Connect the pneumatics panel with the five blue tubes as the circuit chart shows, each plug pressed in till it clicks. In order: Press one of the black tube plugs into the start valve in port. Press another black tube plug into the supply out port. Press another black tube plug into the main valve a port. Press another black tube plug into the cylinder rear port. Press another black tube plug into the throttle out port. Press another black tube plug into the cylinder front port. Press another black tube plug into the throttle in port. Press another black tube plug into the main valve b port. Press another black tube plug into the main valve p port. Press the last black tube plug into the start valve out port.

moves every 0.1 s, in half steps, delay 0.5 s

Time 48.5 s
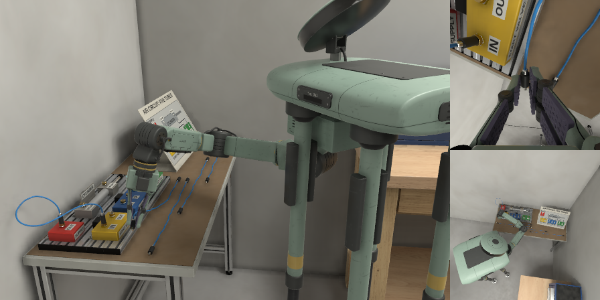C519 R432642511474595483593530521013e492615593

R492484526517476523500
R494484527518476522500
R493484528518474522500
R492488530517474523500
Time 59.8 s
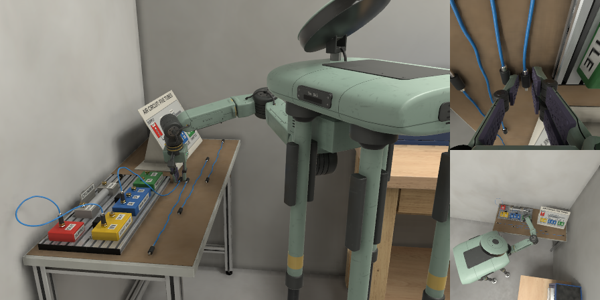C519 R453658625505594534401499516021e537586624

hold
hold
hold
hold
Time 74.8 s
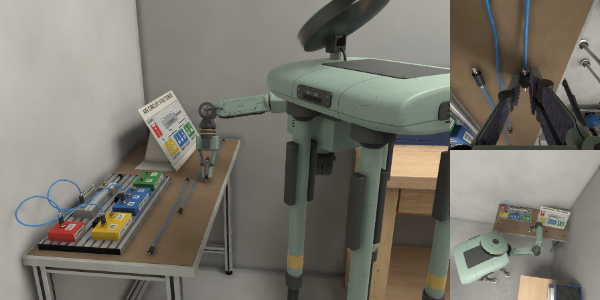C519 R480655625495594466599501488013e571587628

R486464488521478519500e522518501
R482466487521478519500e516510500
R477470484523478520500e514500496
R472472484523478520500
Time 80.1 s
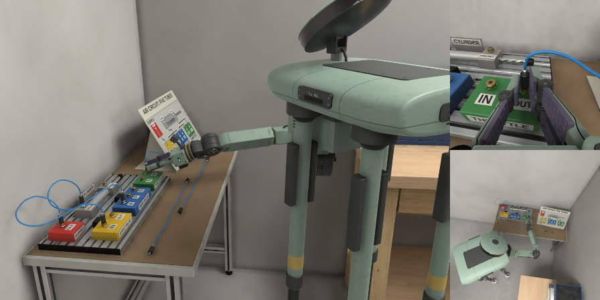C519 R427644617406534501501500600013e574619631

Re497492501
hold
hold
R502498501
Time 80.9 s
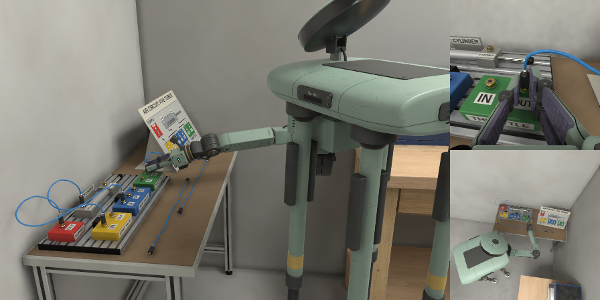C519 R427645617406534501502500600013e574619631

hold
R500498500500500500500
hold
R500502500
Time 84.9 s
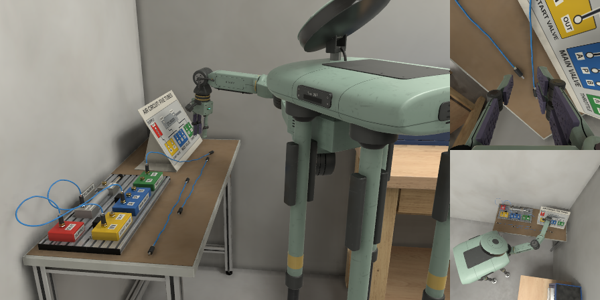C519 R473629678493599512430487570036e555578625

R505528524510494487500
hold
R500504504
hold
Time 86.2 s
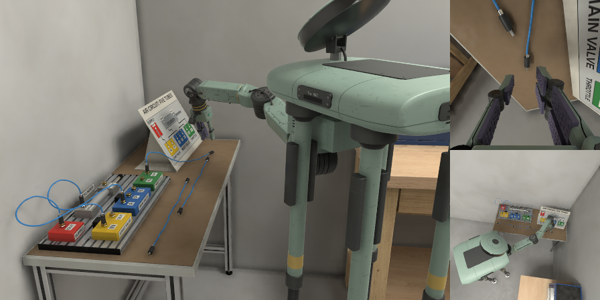C519 R479641699520594528418500557030e536587623

R500520500
R500512500
R500506500
hold
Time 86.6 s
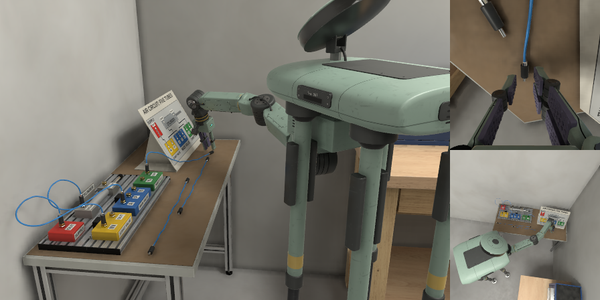C519 R481654703519594529417500556026e536594625

hold
R500504500498498499474
hold
R500504500500500500500
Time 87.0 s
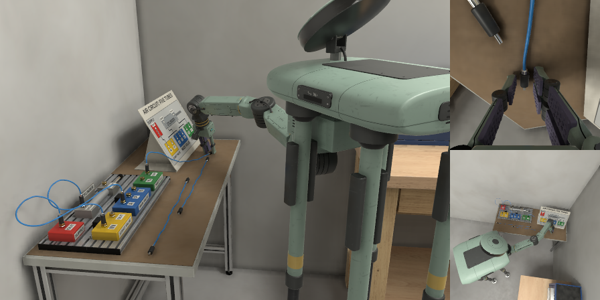C519 R481658703519594529417500556026e537596626

hold
hold
hold
hold
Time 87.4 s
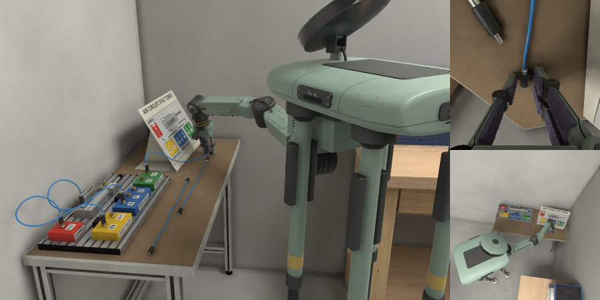C519 R481658703519594529417499556024e537596626

hold
hold
hold
R501484494
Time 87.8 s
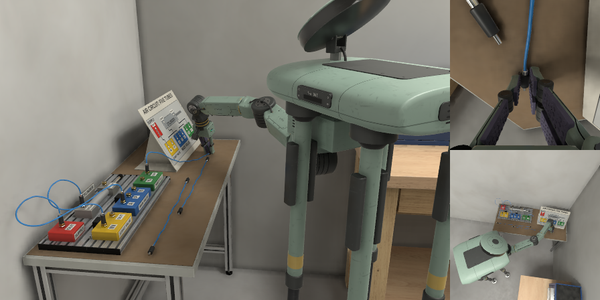C519 R480658703519594529417499556013e537596626

R497464485497502501500
R490440460493506512500
R485434434487510523500
R480438417482512527500
R476448408480514528500
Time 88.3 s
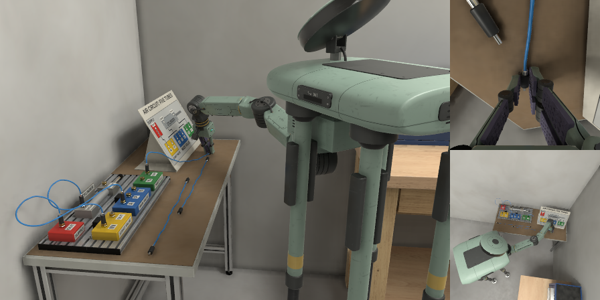C519 R480658703519594529417499556013e537596626

R474458405481514529500
R473464402481514529500
R469468400481514529500
R466472398481514529500
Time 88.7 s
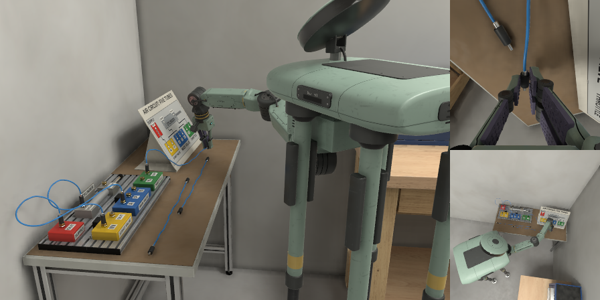C519 R479648695512596525420495559013e544588626

R465476400481512529500
R463478399481512529500e546496496
R460480397481514530500e539498497
R457482397481514530500
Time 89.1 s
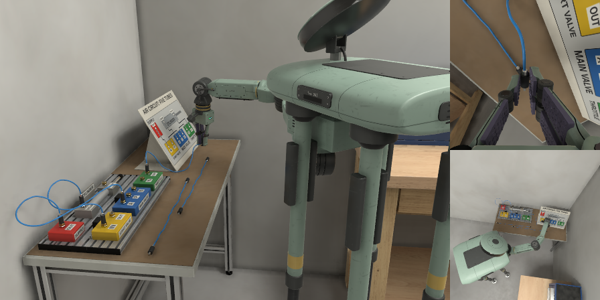C519 R474638674493599512428487568013e558581626

R453484400481512530500
R450486405481512529500
R444488408481512529500
R437490412481514529500
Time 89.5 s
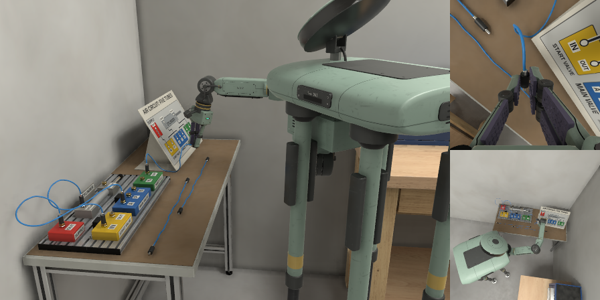C519 R467633652474596501438482577013e569579626

R429492414483514530500
R424494420483512530500
R418496430482512531500
R411500438482514531500
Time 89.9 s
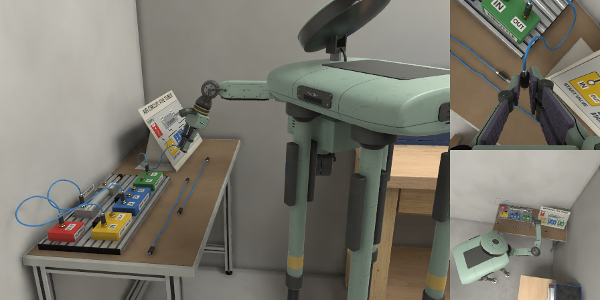C519 R457629631454588493451481585013e575580626

R403502445483514530500
R401506455483514530500
R399508463483514530500e427538507
R399512471483512530500e428578514
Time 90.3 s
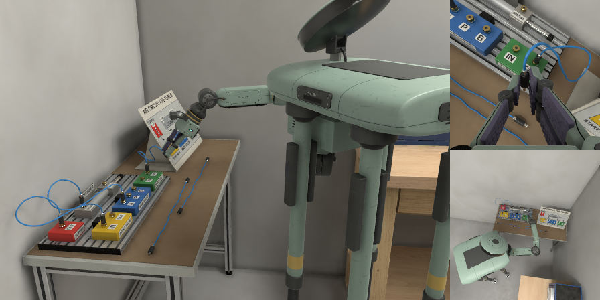C519 R443628612436576488463483591013e572582627

R398520477483512530500e424610512
R398524481484514528500e422634504
R415528488488512521500
R435532493494508515500
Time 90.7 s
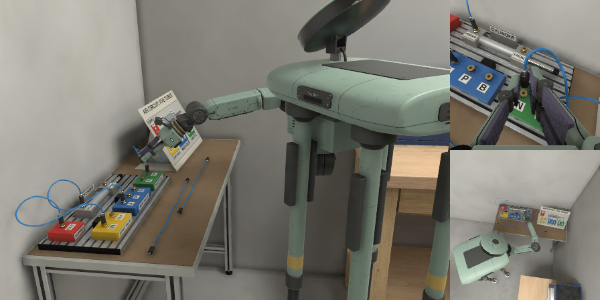C519 R423628600420559487476489596013e559582627

R463528497
R480524498
R493514501
hold
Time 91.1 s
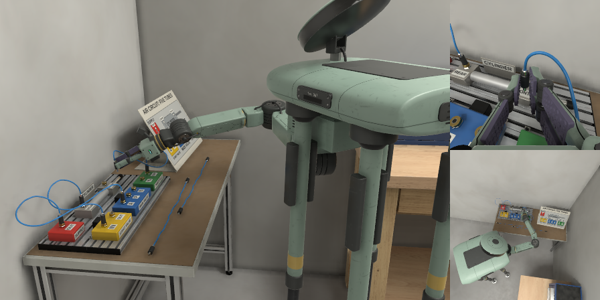C519 R401632595409540488486497599013e543602628

R500502500
hold
hold
R500506500
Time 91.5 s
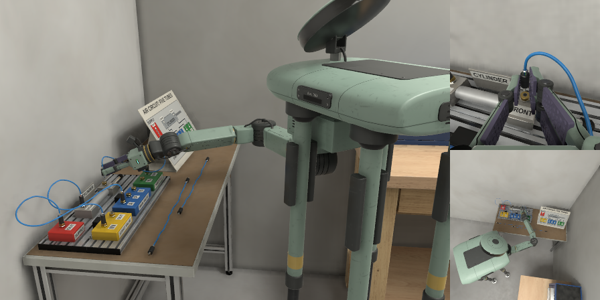C519 R392638594406534490489499599013e535617626

R499510502
R499514502
R500514500
R500514500
R500512500
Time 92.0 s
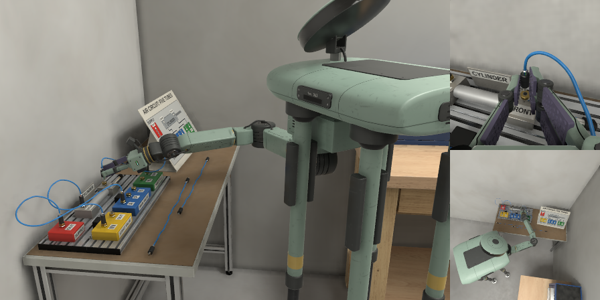C519 R391639593406534490489499599013e535618626

R500510500499500497500
hold
hold
R500516500
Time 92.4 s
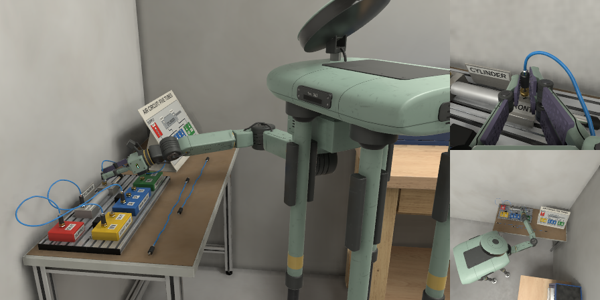C519 R391642594406534490489499599013e535620626

R498524499e498502499
R498528499500500496500e492498498
R497534501499500493500
R497534501
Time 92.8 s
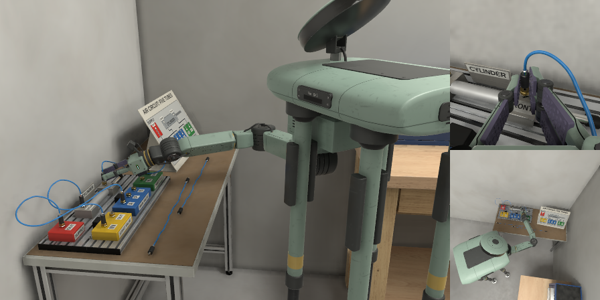C519 R391642594406534490489500599013e535621626

R497524501
R498516499
R500508500500500496500
R500506500
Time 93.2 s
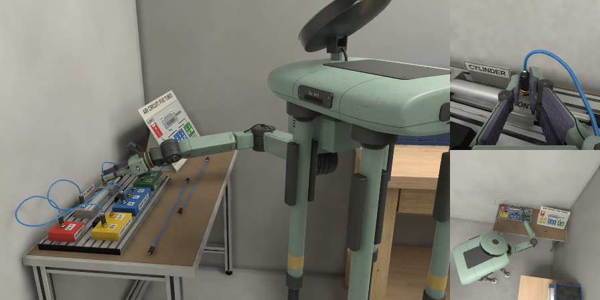C519 R391644594406534490489499599013e535621626

hold
hold
R500500500500500500500
R500496500
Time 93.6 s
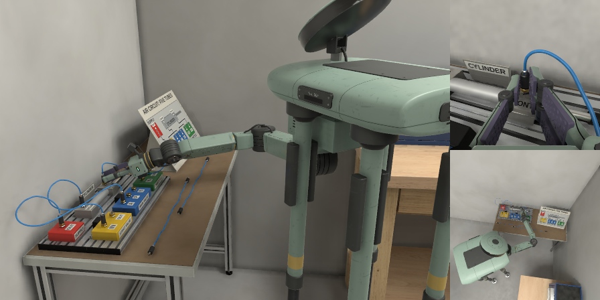C519 R391644594406534490489500599013e535622626

hold
hold
R500496500500500500515
hold
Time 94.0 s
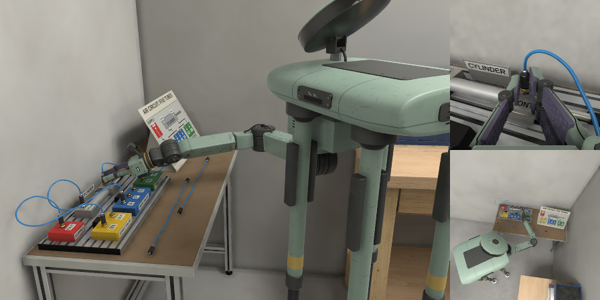C519 R391644594406534490489499599013e535621626

hold
hold
hold
hold
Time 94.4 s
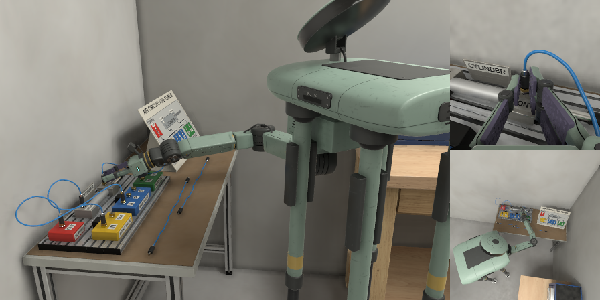C519 R391644594407534490489500599013e535621626

R511496501
R529488502
R542478503498504499500
R545474505494508494500e537482512
R545474505486514488500e531470511
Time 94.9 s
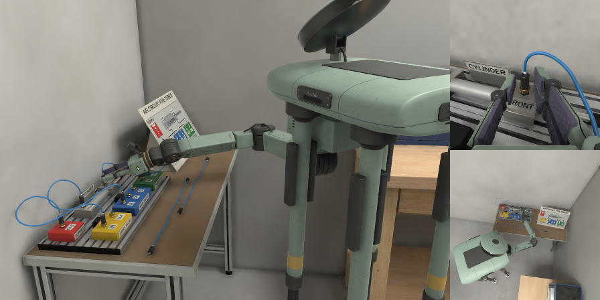C519 R391644594407534490489500599028e535621626

R544476504482520483500
R540478502480522479500
R541478505478524478500
R542480503477524480500
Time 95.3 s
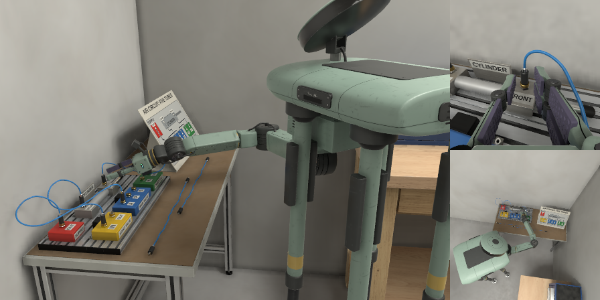C519 R397641594407534491490500599028e540621627

R543482501477524480500
R544484500478522478500e506460501
R544484500478522478500e507458499
R545486498478524478500
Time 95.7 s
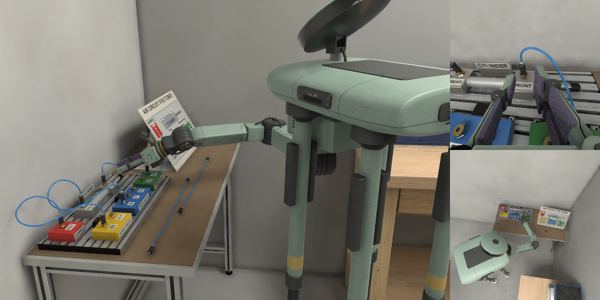C519 R406636595410544498504512599028e545615629

R544492495478524478500
R543486492479524481500
R545492489477524480500
R545496486478524478500
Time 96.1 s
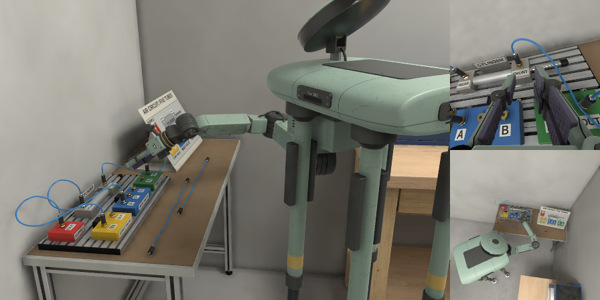C519 R416632596418558505524526593028e548608630

R544498483478524478500
R542500478478522478500
R542500475478522478500
R541502473478524478500
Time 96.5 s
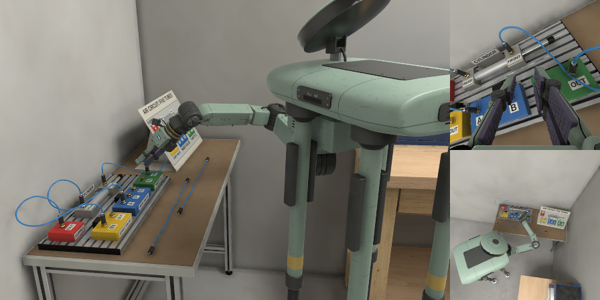C519 R426629595429570508545536582028e549602630

R540504470478524478500
R537506468477524480500
R535508467477524480500
R533510466478522478500
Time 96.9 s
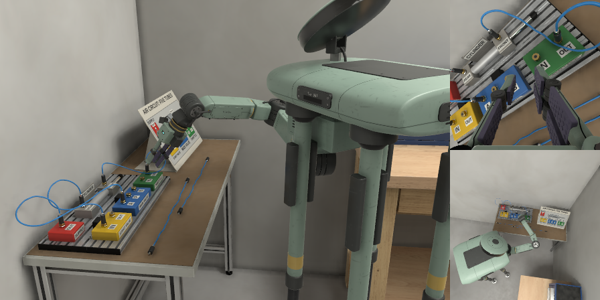C519 R436628592442581507564540566028e549597629

R531510465478522478500
R530510464478524478500
R528512463477524480500
R525514459477524480500
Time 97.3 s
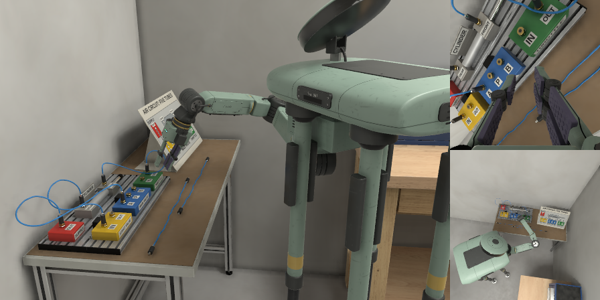C519 R444629586456590502580538547028e548594628

R523516460478522478500
R520520461478522478500
R517522461479522481500
R514526464479524481500
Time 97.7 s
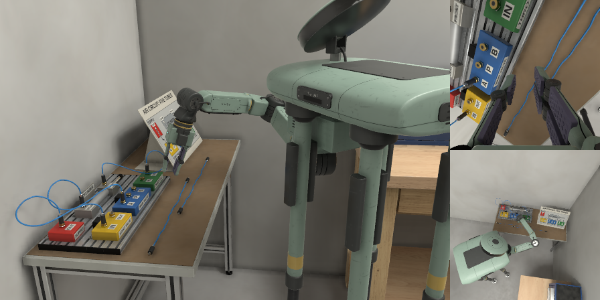C519 R452631578470595494592530526028e545593627

R509534468477524480500
R504536477480520482500
R502536485486514488500
R500524491494506494500
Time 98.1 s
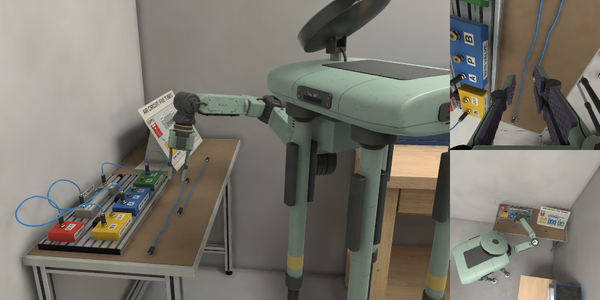C519 R457635569483597482598518505028e542594627

R502512497
R500502500
hold
hold
